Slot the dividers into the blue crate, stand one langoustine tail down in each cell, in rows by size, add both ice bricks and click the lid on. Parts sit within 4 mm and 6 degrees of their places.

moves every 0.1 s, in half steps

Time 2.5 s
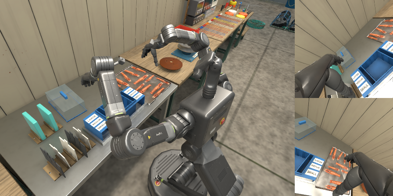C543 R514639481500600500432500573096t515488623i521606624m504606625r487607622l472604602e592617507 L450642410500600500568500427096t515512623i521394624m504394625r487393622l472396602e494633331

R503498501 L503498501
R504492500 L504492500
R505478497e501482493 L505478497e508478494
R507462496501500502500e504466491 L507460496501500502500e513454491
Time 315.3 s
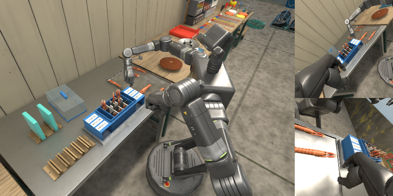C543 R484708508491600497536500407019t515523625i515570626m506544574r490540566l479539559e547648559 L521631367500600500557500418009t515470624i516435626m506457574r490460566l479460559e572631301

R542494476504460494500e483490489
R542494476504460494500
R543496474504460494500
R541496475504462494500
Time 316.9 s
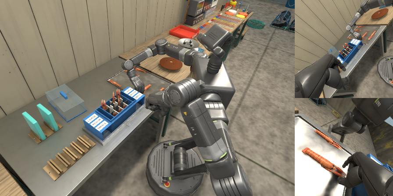C543 R501720497500600500579500439019t515523625i515570626m506544574r490540566l479539559e539651552 L521631367500600500557500418009t515470624i516435626m506457574r490460566l479460559e572631301

R501526502
hold
hold
hold
Rt500508500i499494500
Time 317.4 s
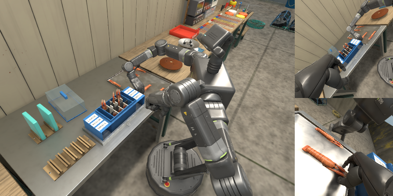C543 R501722498500600500579500439019t515523625i515570626m506544574r490540566l479539559e539653552 L521631367500600500557500418009t515470624i516435626m506457574r490460566l479460559e572631301

hold
R501500502t500508500i500494500
Rt500503499
Rt501507498i501492498m500500499r500500499l500500499
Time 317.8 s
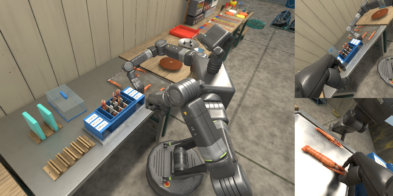C543 R501722498500600500579500438012t515529625i515567626m506544574r490540566l479539559e539653552 L521631367500600500557500418009t515470624i516435626m506457574r490460566l479460559e572631301

Rt501508497i501491497m500500497r500500497l500500497
R503486505499500503500t501509498i501490498
R507464510496500505500m500500497r500500497
R514434518490500507500i501492498m500500497r500500497l501501498
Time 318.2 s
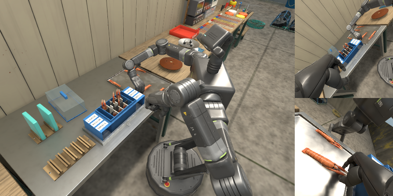C543 R502717499498600498579500439011t515529625i515565626m506544570r490540563l479539556e540651553 L521631367500600500557500418009t515470624i516435626m506457574r490460566l479460559e572631301

R520410526487500509500m500500497l501501498e549460543
R523394528484500513500m500500497r500500497l500501498e557456545
R524390530482500514500e559462542
R523388528480500514500m500500497r500501498l500501498e562470538
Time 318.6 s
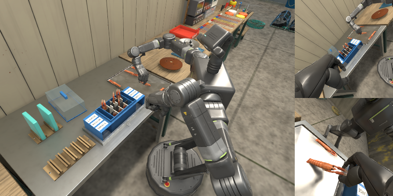C543 R506696504489598486579501438011t515529625i515565626m507544567r490540560l478540554e551644562 L521631367500600500557500418009t515470624i516435626m506457574r490460566l479460559e572631301

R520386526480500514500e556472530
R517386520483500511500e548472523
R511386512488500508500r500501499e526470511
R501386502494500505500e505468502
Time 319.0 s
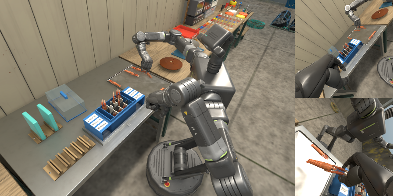C543 R509673507480595476579501438011t515529625i515565626m507544565r490541558l479541553e561638567 L521631367500600500557500418009t515470624i516435626m506457574r490460566l479460559e572631301

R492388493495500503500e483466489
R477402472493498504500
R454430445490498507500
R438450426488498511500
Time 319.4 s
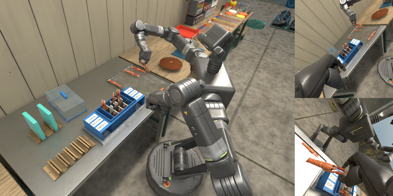C543 R502655499477593471579501439011t515529625i515565626m507544565r490541558l479541553e555632564 L521631367500600500557500418009t515470624i516435626m506457574r490460566l479460559e572631301

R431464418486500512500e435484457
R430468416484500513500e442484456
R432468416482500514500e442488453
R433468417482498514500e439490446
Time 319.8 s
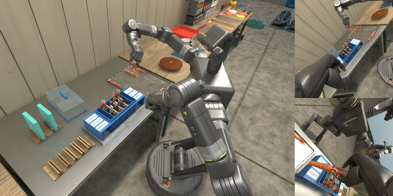C543 R488648482469587460580500439011t515529625i515565626m507544565r490541558l479541553e542629554 L521631367500600500557500418009t515470624i516435626m506457574r490460566l479460559e572631301

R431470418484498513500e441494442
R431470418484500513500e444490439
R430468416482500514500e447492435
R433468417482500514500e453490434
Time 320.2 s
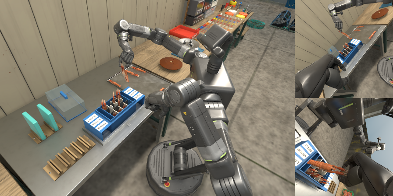C543 R473642464463579451580500440011t515529625i515565626m507544565r490541558l479541553e530627541 L521631367500600500557500418009t515470624i516435626m506457574r490460566l479460559e572631301

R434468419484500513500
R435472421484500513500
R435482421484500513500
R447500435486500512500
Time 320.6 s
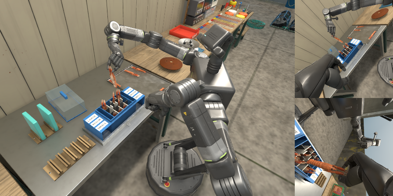C543 R460637446458570442581500441011t515529625i515565626m507544565r490541558l479541553e521626525 L521631367500600500557500418009t515470624i516435626m506457574r490460566l479460559e572631301

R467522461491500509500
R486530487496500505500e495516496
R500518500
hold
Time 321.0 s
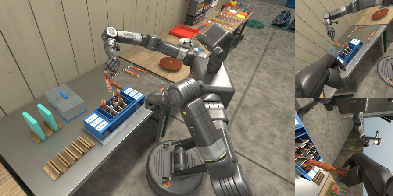C543 R456641443456567440581500441011t515529625i515565626m507544565r490541558l479541553e519629521 L521631367500600500557500418009t515470624i516435626m506457574r490460566l479460559e572630301

R504498503
hold
R501500502498500501500
R500510504493500504500
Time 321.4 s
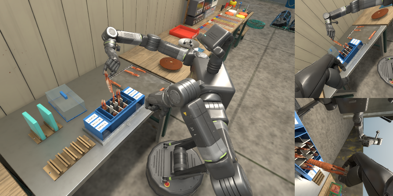C543 R456642443456566440581500441011t515529625i515565626m507544565r490541558l479541553e519629521 L521631367500600500557500418009t515470624i516435626m506457574r490460566l479460559e572631301

R501520506488500508500
R501534506481500512500
R501540506478500514500
R499538507479500511500
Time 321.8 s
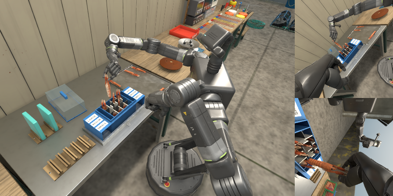C543 R456649443451554432581499441011t515529625i515565626m507544565r490541558l479541553e520638527 L521631367500600500557500418009t515470624i516435626m506457574r490460566l479460559e572630301

R500526504484500508500
R501514502491500505500
hold
hold
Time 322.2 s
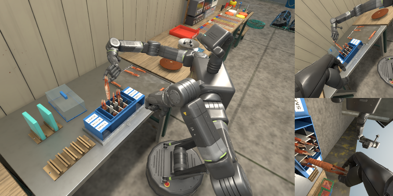C543 R455651443449549429581498441011t515529625i515565626m507544565r490541558l479541553e521644530 L521631367500600500557500418009t515470624i516435626m506457574r490460566l479460559e572631301

hold
hold
hold
R504520503e499504503
R504544503502500499500e504514507
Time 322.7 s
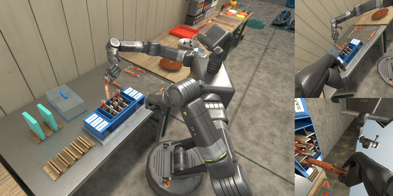C543 R456652443449549429581498441011t515529625i515565626m507544565r490541558l479541553e521644530 L521631367500600500557500418009t515470624i516435626m506457574r490460566l479460559e572631301

R504568503e506530508
R502576504e505540504
R502582504e505544502
R501584502e506544499
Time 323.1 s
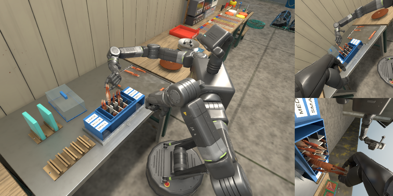C543 R456668444450550430581498441011t515529625i515565626m507544565r490541558l479541553e522651531 L521631367500600500557500418009t515470624i516435626m506457574r490460566l479460559e572631301

R501580502e505540497
R503576501e504538495
R503560501
R501546502
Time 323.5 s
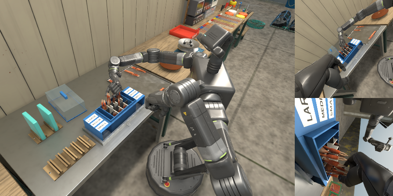C543 R456683443450550430581498441011t515529625i515565626m507544565r490541558l479541553e524659530 L521631367500600500557500418009t515470624i516435626m506457574r490460566l479460559e572631301

R502522504
hold
hold
R501498502
